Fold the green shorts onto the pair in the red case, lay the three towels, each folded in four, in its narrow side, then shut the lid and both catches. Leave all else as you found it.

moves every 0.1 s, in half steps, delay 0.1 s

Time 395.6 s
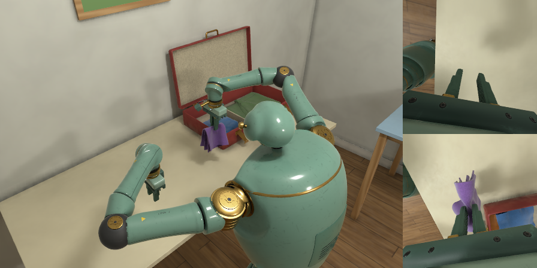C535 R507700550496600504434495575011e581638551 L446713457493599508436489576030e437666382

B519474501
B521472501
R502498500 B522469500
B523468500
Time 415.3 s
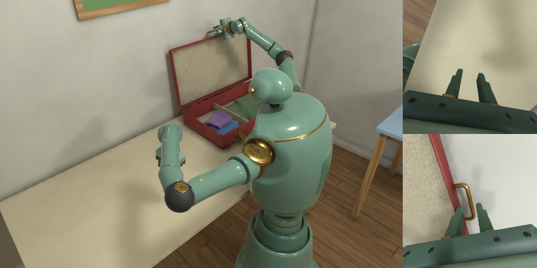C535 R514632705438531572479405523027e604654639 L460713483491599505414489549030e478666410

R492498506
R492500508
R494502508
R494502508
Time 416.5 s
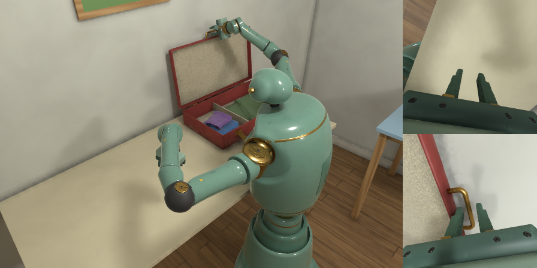C535 R509634710438531572479405524027e598653639 L460713483491599505414489549030e478666410

R496502508
R496504508
R496504508
R496504506
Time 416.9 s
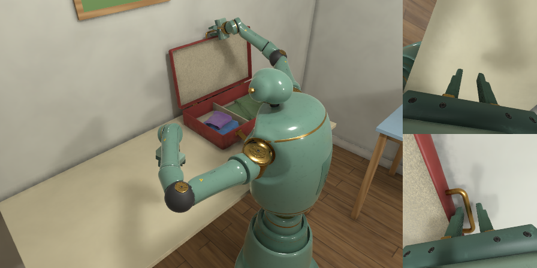C535 R507635712438531572479405524027e596653639 L460713483491599505414489549030e478666410

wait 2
R502498500
hold
R500498500500500500494
hold
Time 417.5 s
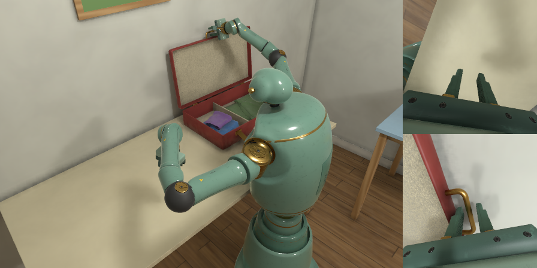C535 R507635713438531572479405523027e595653639 L460713483491599505414489549030e478666410

R502498498500500500494
hold
R502500500500500500495
R500500500
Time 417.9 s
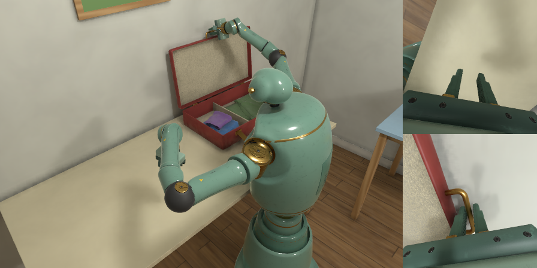C535 R507635713438531572479405524015e595653639 L460713483491599505414489549030e478666410

R500498500500500500497
hold
R500498500502500500497
hold
hold
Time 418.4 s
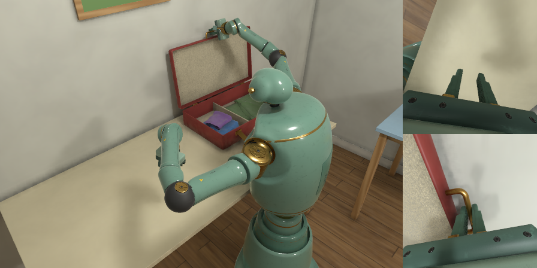C535 R507635713438531572480405524010e595653639 L460713483491599505414489549030e478666410

hold
R506496492500500498497
R513494483498500498500
R519494477498500496500
R523494473498500496500
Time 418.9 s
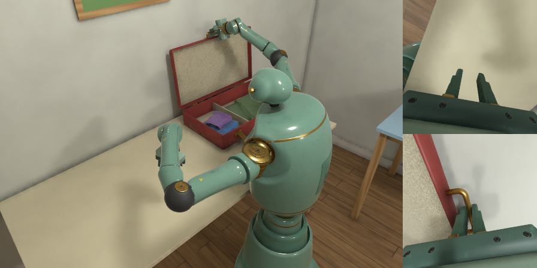C535 R509635711438533571479405525010e597653639 L460713484491599505414490550030e478666410

R525494471498500496500
R526496469496500496500
R528498467496500494500
R530498465496500494500
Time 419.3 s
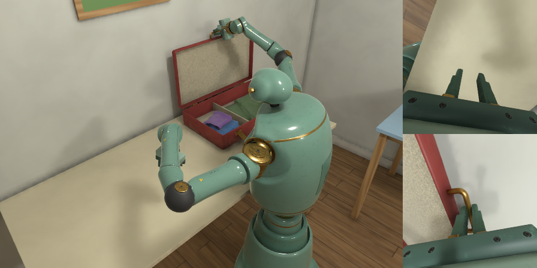C535 R514634704439536570477407528010e602653639 L460713484491599505414489549030e478666410

R532500464496500494500
R534502462496500494500
R534504462496500494500
R534506460494500494500
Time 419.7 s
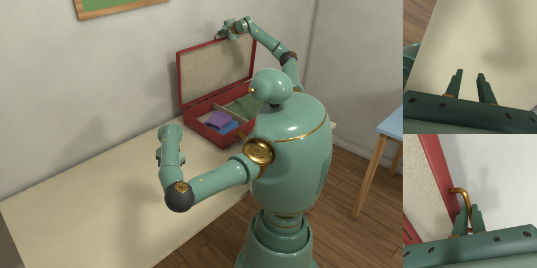C535 R521634696440540569474408530010e609655638 L460713483491599505414489549030e478666410

R536510460494500494500
R536512460494500494500
R536514460494500494500
R536516460494500492500
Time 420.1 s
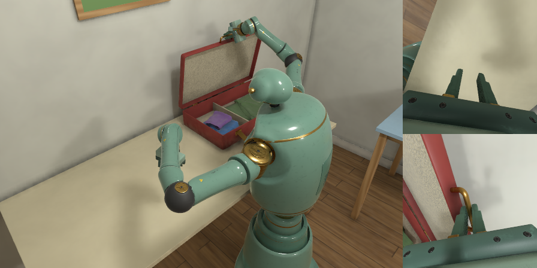C535 R529636687441544567472410534010e616657638 L460713483491599505414489549030e478666410

R536518462494500492500
R536520462492500492500
R536524462494500492500
R534524464494500494500
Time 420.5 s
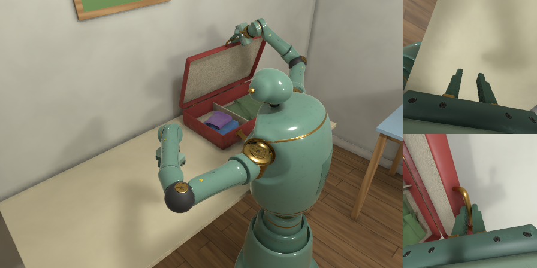C535 R537639677443549565468413537010e622660637 L460713483491599505414489549030e478666410

R532526466492500494500
R532526468494500492500
R532528470494500492500
R529528471494500494500
